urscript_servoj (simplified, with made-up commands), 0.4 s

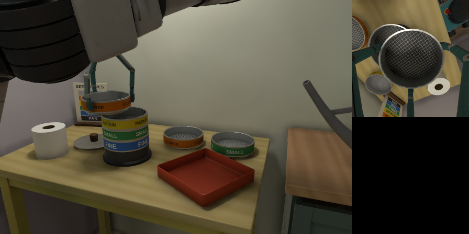R joints 117 34 -100 108 -74 87 135, 457 -45 191, 0 0 -100, -45 89 0, 133, tips 0 -72 199, 66 39 200, -61 36 199. Torso joints 257. Base. Camera -246 -472 385, 91 28 -30, 29 -96 -1
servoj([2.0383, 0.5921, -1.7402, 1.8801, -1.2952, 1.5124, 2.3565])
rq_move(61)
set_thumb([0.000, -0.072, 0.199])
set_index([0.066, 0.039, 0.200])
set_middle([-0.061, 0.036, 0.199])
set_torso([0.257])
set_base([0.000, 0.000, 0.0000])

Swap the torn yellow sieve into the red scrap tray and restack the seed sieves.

servoj([2.0203, 0.5067, -1.6927, 1.9340, -1.2929, 1.5087, 2.1811])
rq_move(83)
set_thumb([0.000, -0.054, 0.200])
set_index([0.043, 0.025, 0.202])
set_middle([-0.038, 0.022, 0.200])
set_base([0.000, 0.000, 0.0001])
